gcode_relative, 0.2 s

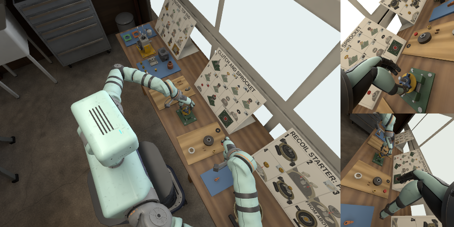R 416 -120 1128, 0 0 -100, 47 88 0, 81, tips 13 -10 103, 18 89 104, 3 90 105. L 419 230 977, 1 -4 -100, -87 50 -3, 39, tips 13 -13 105, 20 -65 105, 6 -65 105. Base. Camera 141 -257 1950, 16 45 -88, 90 -44 -6

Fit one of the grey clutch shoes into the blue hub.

T2 G91 G1 X-0.3 Y0.3 Z24.5 A0.0 B0.0 C0.0 S39.5
